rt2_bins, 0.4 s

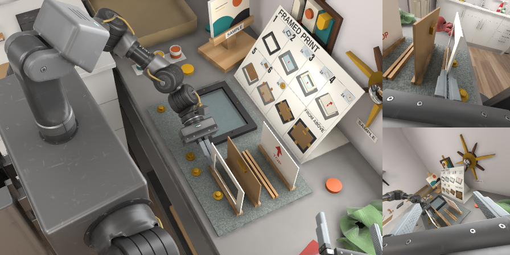R 471 -363 339, 55 82 -14, 77 -57 -27, 110. L 431 60 55, -9 -92 -38, -100 9 0, 2. Base. Camera 4 -521 1165, 32 51 -80, 85 -52 0

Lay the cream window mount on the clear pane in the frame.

0 128 128 128 128 128 128 0 129 153 165 140 136 131 255 128 128 128
